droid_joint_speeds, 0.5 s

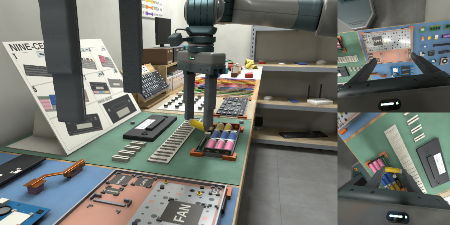R joints 97 7 -96 104 -85 83 46, 504 79 71, 1 1 -100, 76 -64 0, 65. L joints -26 123 24 100 118 -80 22, 530 496 215, 0 0 -100, 0 100 0, 128. Torso joints 601. Base. Camera 376 781 277, 27 -93 -26, -96 -28 -1

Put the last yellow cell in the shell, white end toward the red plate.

[0.05, 0.35, -0.08, 0.68, -0.06, -0.08, 1.72, 0.57, 0.00, 0.00, 0.00, 0.00, 0.00, 0.00, -0.01, 0.00, 0.001, 0.000, 0.000, 0.000]
